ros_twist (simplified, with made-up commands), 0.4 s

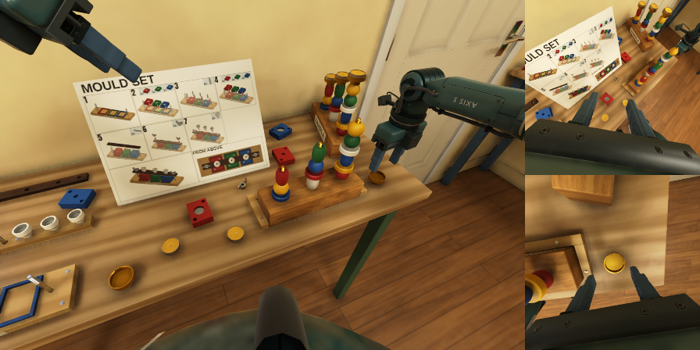R 607 -287 77, 1 1 -100, 48 -87 -1, 61. L 429 214 379, 50 -30 -81, -50 -87 1, 51. Base. Camera 111 5 500, 71 4 -70, 5 -100 0

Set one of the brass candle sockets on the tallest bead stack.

right_twist: {linear: {x: 0.010, y: -0.005, z: -0.051}, angular: {x: -0.01, y: 0.03, z: 0.00}}
right_gripper: {position: 0.061}
left_twist: {linear: {x: 0.000, y: 0.000, z: 0.000}, angular: {x: 0.00, y: 0.00, z: 0.00}}
left_gripper: {position: 0.051}
cmd_vel: {linear: {x: 0.000, y: 0.000}, angular: {z: 0.000}}
